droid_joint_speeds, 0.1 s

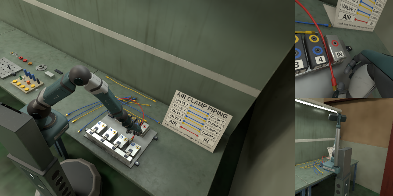R joints 62 41 112 0 6, 324 -449 69, -3 18 -98, 40 -90 -18, 14, tips 18 26 106, 17 68 108, 6 43 74. Torso joints 698. Base. Camera -361 -746 1156, 68 23 -70, 39 -92 9

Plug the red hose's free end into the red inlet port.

[0.00, 0.12, -0.06, -0.02, -0.01, 0.85, 0.000, 0.000, 0.000, 0.000, 0.000, 0.000, 0.000, 0.000, 0.000, -0.001, 0.000, 0.000, 0.00]
